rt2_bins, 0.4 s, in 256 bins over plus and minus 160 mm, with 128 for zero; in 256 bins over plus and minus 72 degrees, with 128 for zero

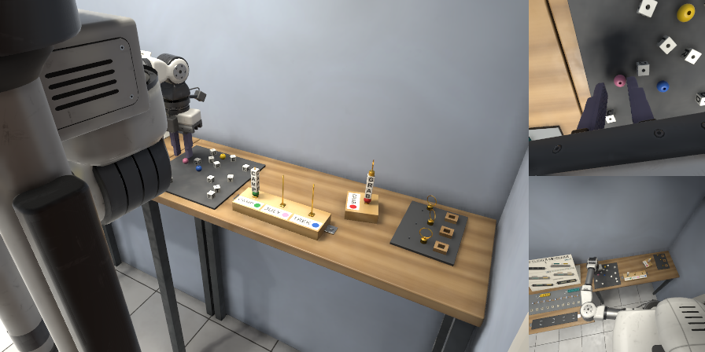R 622 370 840, 0 -1 -100, 28 -96 1, 26. Base. Camera 50 -386 1323, 66 54 -52, 63 -77 -1

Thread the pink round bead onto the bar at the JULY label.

0 130 125 117 128 128 128 194 128 128 128
